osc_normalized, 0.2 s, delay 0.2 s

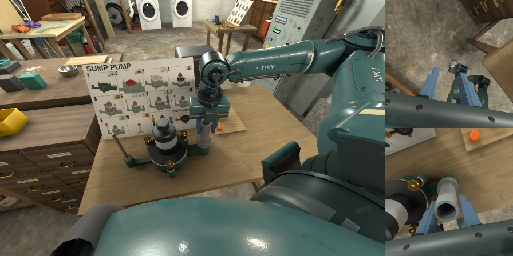R 351 -245 135, 1 1 -100, -43 -90 -1, 39. L 339 392 265, 0 0 -100, 29 -96 0, 36. Base. Head -31 47. Camera 97 -41 486, 59 -35 -73, -51 -86 0

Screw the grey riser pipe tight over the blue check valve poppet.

[-0.070, 0.072, 0.001, 0.000, 0.000, 0.000, 0.32, 0.000, 0.000, 0.000, 0.000, 0.000, 0.000, 0.34, 0.000, 0.000, 0.000, 0.000, 0.000]
